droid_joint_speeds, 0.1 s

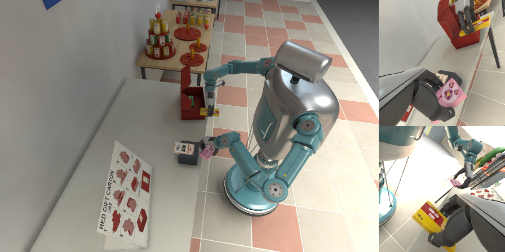R joints 45 52 -40 117 86 -75 -34, 409 -182 923, 0 0 -100, 14 99 0, 49, tips 16 14 124, 21 78 125, 4 78 125. L joints 62 47 -64 121 53 -67 26, 460 117 923, 0 0 -100, -74 67 0, 51, tips 14 -14 125, 21 -80 125, 4 -80 125. Torso joints 300. Base. Camera 663 807 1912, -9 -66 -75, -100 9 4

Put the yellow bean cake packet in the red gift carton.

[0.01, -0.01, -0.01, 0.02, -0.02, -0.01, 0.03, 0.64, 0.000, 0.000, 0.000, 0.000, 0.000, 0.000, 0.000, 0.000, 0.000, -0.01, 0.03, 0.01, 0.02, 0.01, 0.02, 0.00, 0.62, 0.000, 0.000, 0.000, 0.000, 0.000, 0.000, 0.000, 0.000, 0.000, 0.000, -0.112, -0.135, -0.02]
